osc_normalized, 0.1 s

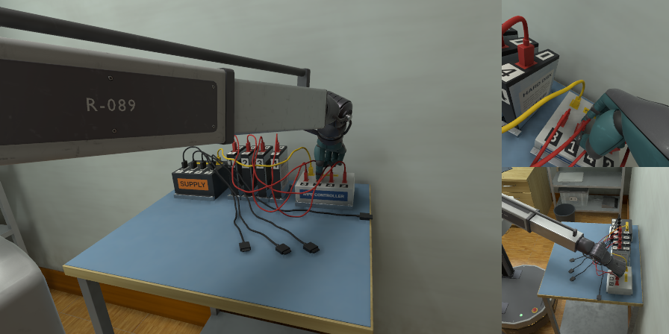R 818 -218 80, -4 19 -98, 100 -6 -6, 0, tips 15 34 121, 16 64 122, 7 33 81, -8 29 70, -18 30 64. Base. Camera 3 -329 386, 88 35 -31, 34 -94 -9

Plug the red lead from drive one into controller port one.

[0.001, 0.002, 0.018, -0.024, -0.001, 0.000, 0.72, 0.000, 0.000, 0.000, 0.000, 0.000, 0.000, -0.006, -0.001, 0.006, -0.002, 0.007, 0.018, 0.000, 0.000, 0.000, 0.000, 0.000, 0.000]
